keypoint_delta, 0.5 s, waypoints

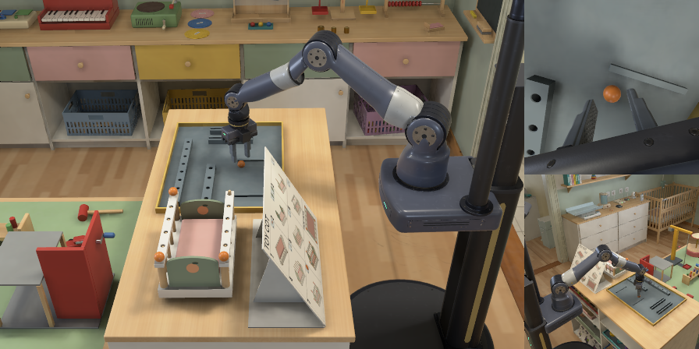R -97 1145 1718, 0 100 0, 83 0 56, 42. Base. Camera 1196, -1 58 81, 100 2 0

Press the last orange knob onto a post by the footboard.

R500515498500499501499499502 B500500500
